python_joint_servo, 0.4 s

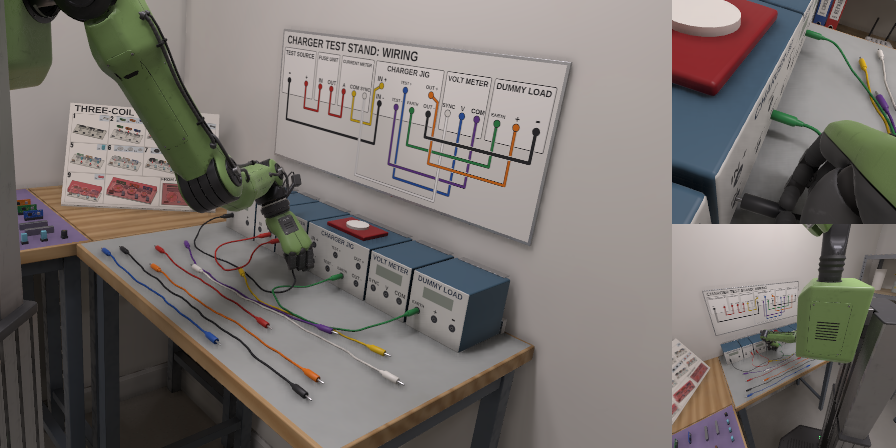R joints 7 29 76 -93 140, 407 -476 23, 33 -9 -94, -74 -64 -20, 0, tips 17 37 106, 19 53 108, 7 44 65, -10 42 58. Torso joints 873. Base. Camera -828 -574 536, 95 2 -31, 6 -99 11
arm.servo_j([0.123, 0.502, 1.323, -1.615, 2.440])
arm.gripper.move(0.000)
arm.move_thumb(0.017, 0.037, 0.106)
arm.move_index(0.019, 0.053, 0.108)
arm.move_middle(0.007, 0.044, 0.065)
arm.move_ring(-0.010, 0.042, 0.058)
torso.move(0.873)
base.move(0.000, 0.000, 0.000)

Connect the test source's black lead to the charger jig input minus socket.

arm.servo_j([0.182, 0.509, 1.241, -1.582, 2.412])
arm.move_thumb(0.018, 0.045, 0.103)
arm.move_index(0.021, 0.046, 0.104)
arm.move_middle(0.007, 0.045, 0.063)
arm.move_ring(-0.010, 0.043, 0.056)
